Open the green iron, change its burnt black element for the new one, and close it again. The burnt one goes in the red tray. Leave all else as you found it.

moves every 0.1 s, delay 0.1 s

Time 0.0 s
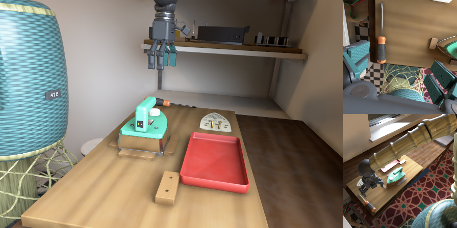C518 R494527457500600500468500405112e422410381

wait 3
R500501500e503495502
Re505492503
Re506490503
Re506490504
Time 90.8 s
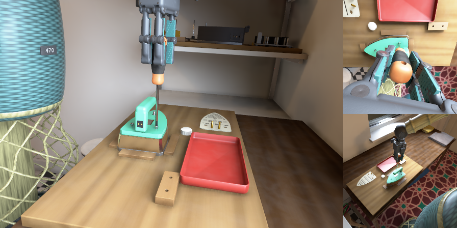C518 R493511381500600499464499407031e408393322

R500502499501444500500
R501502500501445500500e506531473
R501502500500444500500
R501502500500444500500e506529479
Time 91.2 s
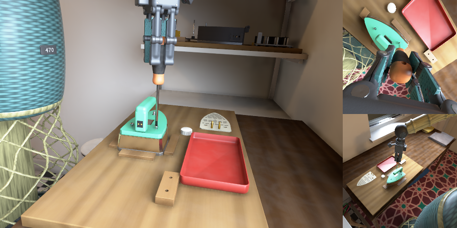C518 R493511381500600500546499411031e409406309

R501502500500445500500
R501502500501445501500e506526483
R501502501501446501500
R501502501500447500500e505523487
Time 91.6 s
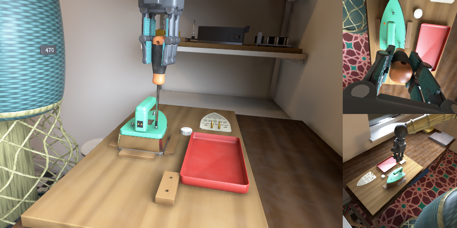C518 R494511381500600500596500473031e411417302

R500502501500448500500
R500502500501465500500
R500502500501486500500
hold
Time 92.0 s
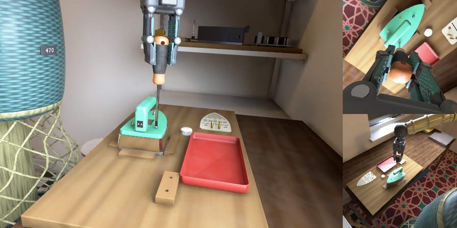C518 R494511381500600500594500533031e413424297

hold
R500495501500500500490
R501488503500501500500
R505486513500509500500e507491510
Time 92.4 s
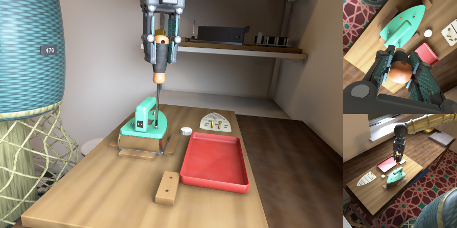C518 R494510381500600500594500534031e413424298

R509491525500517500500e517487519
R514498535500523501500e526483529
R516502540500527500500e530482535
R516504541500528500500e529482537
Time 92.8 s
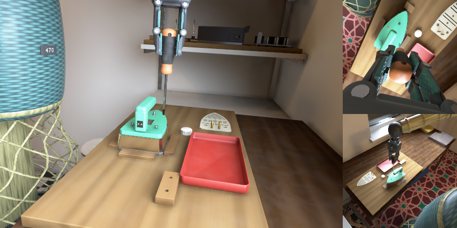C518 R498507391500600500599500512031e419418305

R516505540500528500500e528483538
R516505541500528500500e526485539
R516505541500528499500e524485541
R516505541500528499500e523486543
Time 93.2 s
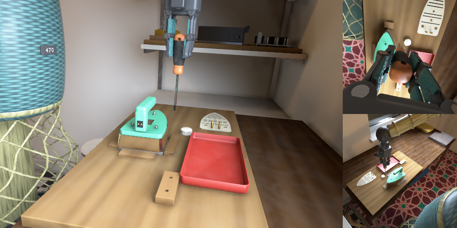C518 R505509408499600500595501469031e432411322

R516505541500528499500e522487544
R516505541500528500500e521489544
R516505541500529500500e519490546
R516505540500528500500e516490546
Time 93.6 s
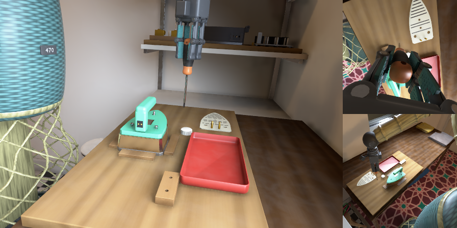C518 R514512429499600499570500428031e443405342

R516505541500528499500e515492547
R516505541500528499500
R516505541501528499500
R516505540501528500500
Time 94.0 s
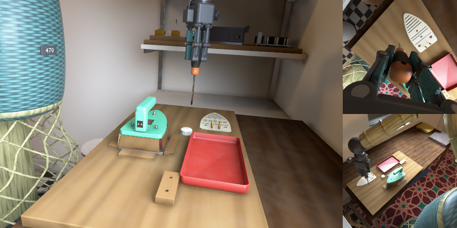C518 R521515446500600500533500406031e450402363

R515506539500528500500e511500547
R514510536500525499500e511503543
R511515529500520499500
R506517516500512500500
